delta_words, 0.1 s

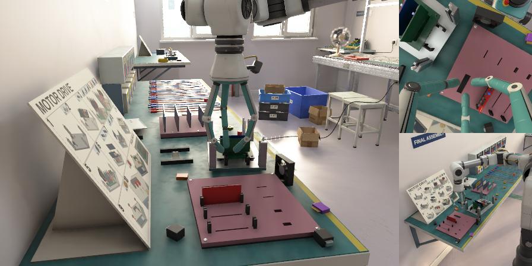R 61 253 658, 0 100 -2, 9 -2 -100, 24, tips 0 -18 200, 16 10 200, -16 9 199. Base. Camera 361, 0 32 95, 100 1 0

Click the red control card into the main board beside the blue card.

R left 8 up 2 near 42 ccw 1 open 1t500500500i500500500m500500500 B500500500
